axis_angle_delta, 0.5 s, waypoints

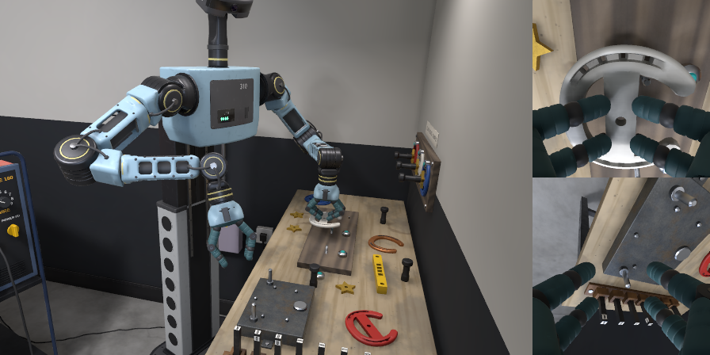R 391 -289 146, 38 -6 -92, 60 77 20, 44, tips 19 -30 131, 19 30 131, -19 30 131, -19 -30 131. L 364 189 73, 0 0 -100, 92 39 0, 15, tips 19 15 109, 19 -16 110, -19 -16 110, -19 15 109. Base. Camera 947 -898 609, -58 75 -30, 79 62 3

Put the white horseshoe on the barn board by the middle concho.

right position: 0.0 0.0 0.0; thumb: 0.0 0.0 0.0; index: 0.0 0.1 -0.1; middle: 0.0 0.1 -0.1; ring: 0.0 -0.1 -0.1
left position: 1.3 2.5 -1.3; rotation: -0.17 0.99 -0.03 1.6; gripper: 0.0; thumb: 0.0 -0.8 -0.6; index: 0.0 1.2 -0.9; middle: 0.0 1.2 -0.9; ring: 0.0 -1.3 -0.9
base: 0.0 0.0 0.0
